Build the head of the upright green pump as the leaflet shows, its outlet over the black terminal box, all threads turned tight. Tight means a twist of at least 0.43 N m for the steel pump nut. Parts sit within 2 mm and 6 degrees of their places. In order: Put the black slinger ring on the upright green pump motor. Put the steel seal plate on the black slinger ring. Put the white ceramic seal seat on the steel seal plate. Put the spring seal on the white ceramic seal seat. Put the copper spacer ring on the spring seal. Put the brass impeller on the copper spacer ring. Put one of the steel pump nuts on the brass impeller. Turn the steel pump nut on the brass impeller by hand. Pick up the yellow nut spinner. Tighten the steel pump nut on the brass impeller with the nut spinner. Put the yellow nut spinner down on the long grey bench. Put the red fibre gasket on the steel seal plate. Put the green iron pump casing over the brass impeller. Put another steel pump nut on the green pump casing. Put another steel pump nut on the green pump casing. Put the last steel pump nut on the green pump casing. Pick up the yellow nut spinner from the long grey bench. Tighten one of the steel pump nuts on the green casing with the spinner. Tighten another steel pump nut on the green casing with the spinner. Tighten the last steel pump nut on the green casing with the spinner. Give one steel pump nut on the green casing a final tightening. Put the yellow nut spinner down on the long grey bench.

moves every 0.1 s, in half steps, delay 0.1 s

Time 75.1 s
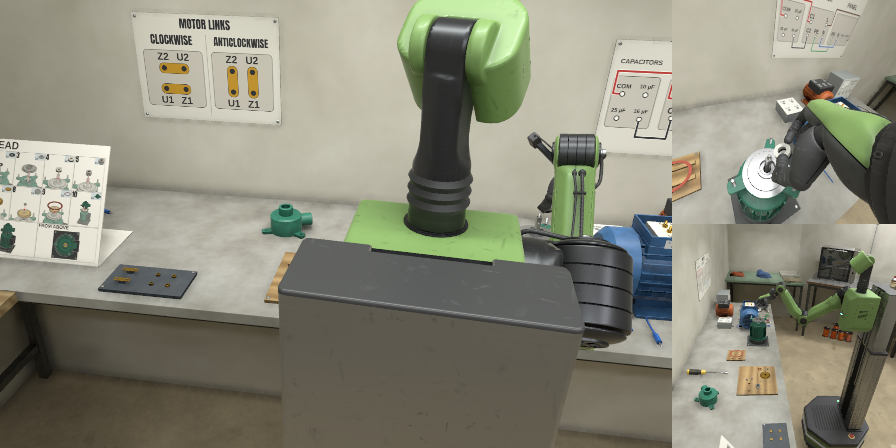C527 R611635525477592533581500559010t517529606i518564608m506545565r490542557e595646446

R491500501524520516500
R493500502525518514500
R493502502525516514500
R490508503524512511500
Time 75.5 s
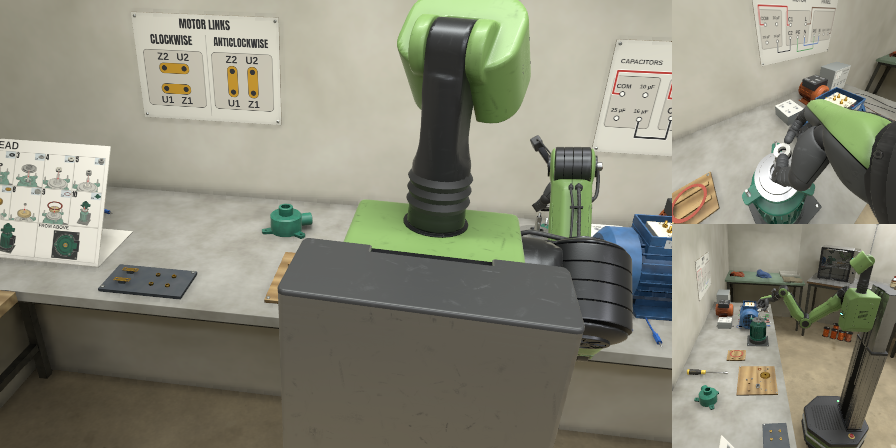C527 R609634526473582550588500548010t517529606i518564608m506545565r490542557e593651441

R490512505520508510500
R492516503513504505500
R497516503
R497512501500500500500
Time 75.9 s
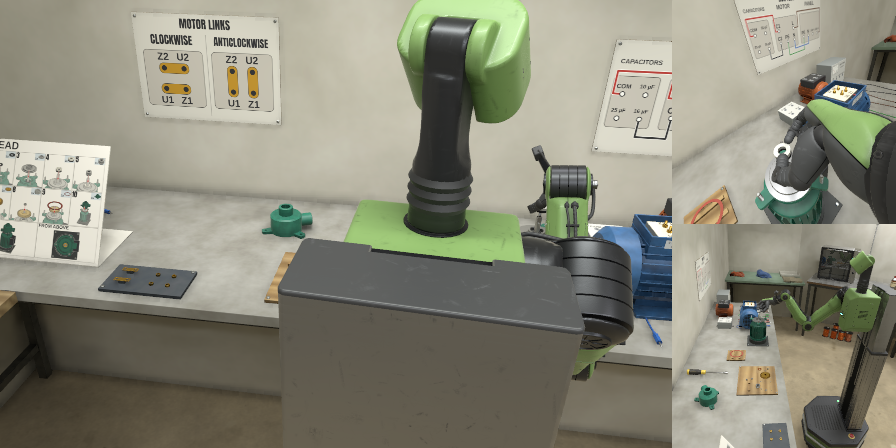C527 R608636527471572563591500542010t517529606i518564608m506545565r490542557e592657436

hold
hold
hold
R500502500
R500506500
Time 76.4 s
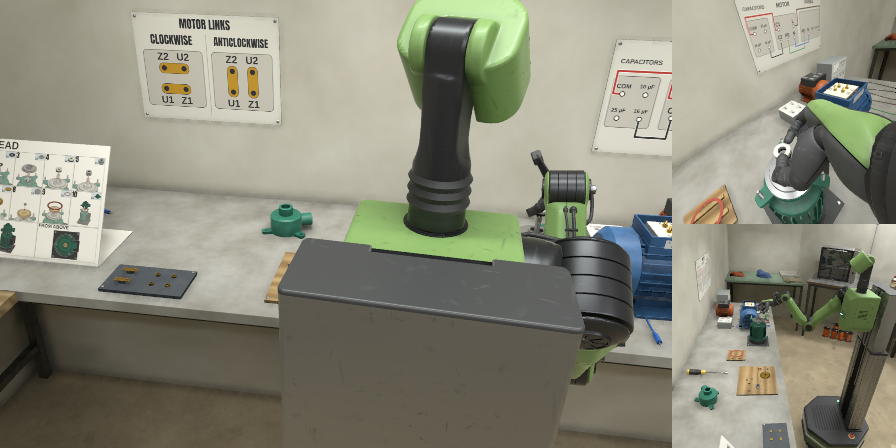C527 R607638527471572563591500542010t517529606i518564608m506545565r490542557e592658435

R500510500
R500510500
R500512500
R500512500500500500500
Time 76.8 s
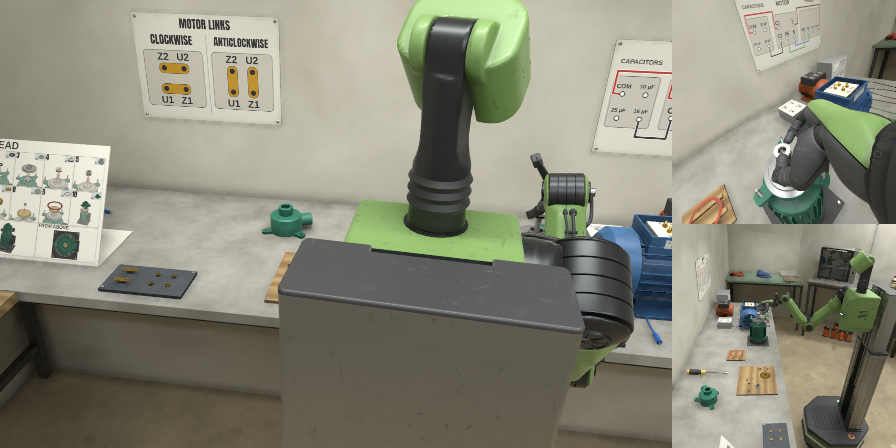C527 R607639527471572563591500542010t517529606i518564608m506545565r490542557e591658434

R500512500
R500512500
R499510502498498499500
R499510502496498499500
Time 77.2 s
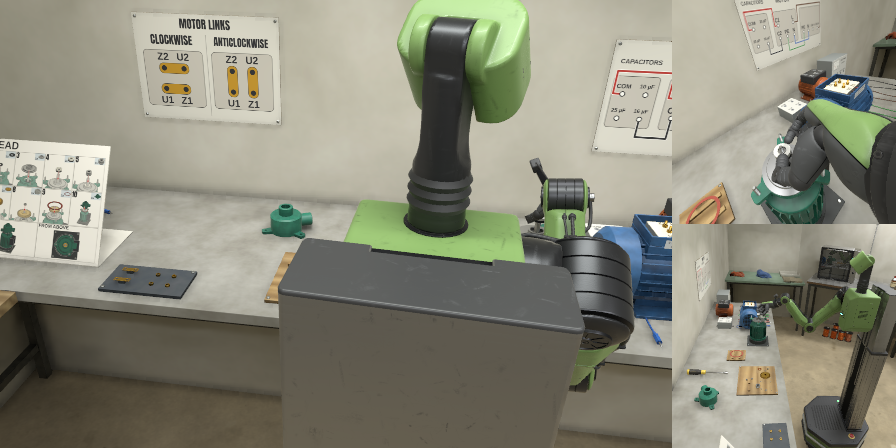C527 R607642527470572563591500542010t517529606i518564608m506545565r490542557e591659433

R497510501494496498500
R498510499495496496500
R500510500495496496500
R499510502494496498500
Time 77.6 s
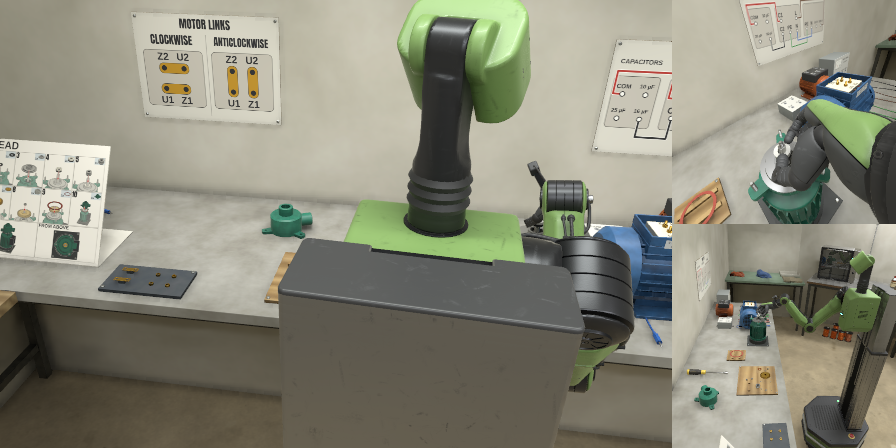C527 R607645527471575559589500545010t517529606i518564608m506545565r490542557e591660433

R499510502493496497500
R499510502493496497500
R499512502t499501499i501495498
R500512500498498499500
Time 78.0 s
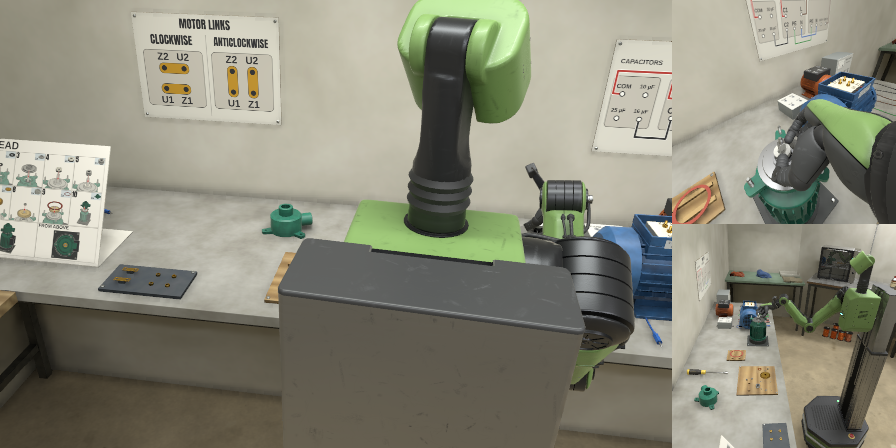C527 R607647527471578555588500547010t517529606i517564608m506545565r490542557e591659434

R500510500t499502499i501494497
Ri501495498
hold
Rt500502499
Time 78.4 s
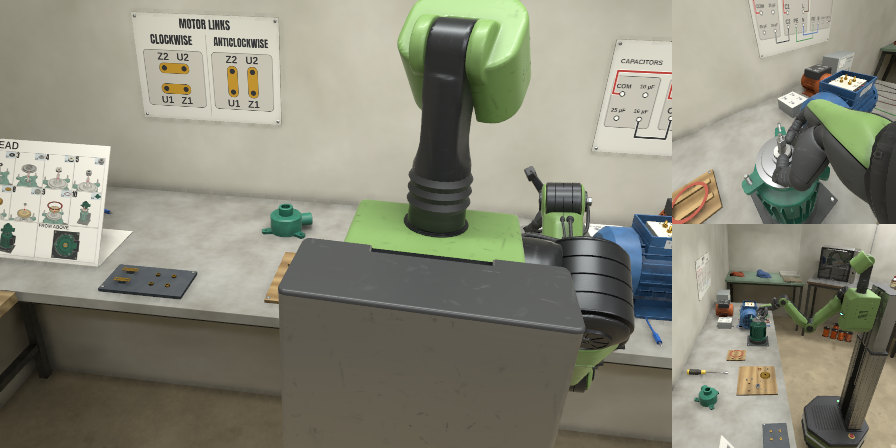C527 R607648527471579554588500547010t517529607i518564608m506545565r490542557e590659433

hold
Rt500501499i500498499
Rt500500499i499500500
Rt500498500i500502500
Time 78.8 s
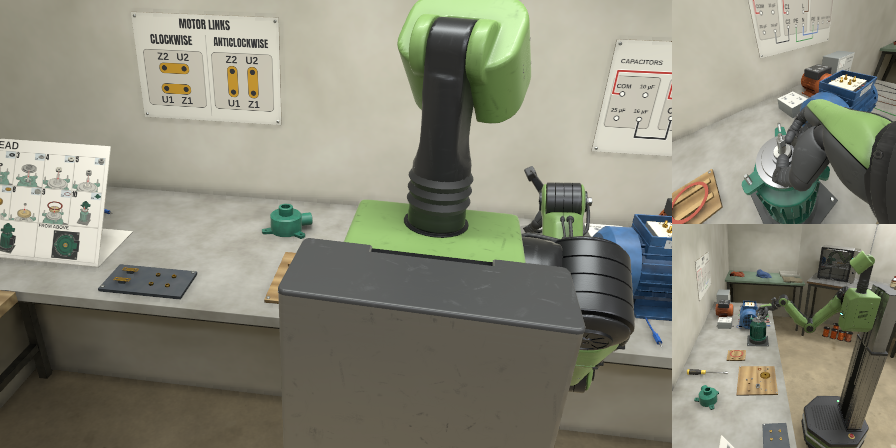C527 R607648527471579554588500547010t517529607i518564608m506545565r490542557e590659433

Rt500497501i500503500
Rt499493501i499507500m500500502r500499502
R500500500t500495500m500499505r500499505
Rm500499507r500499506
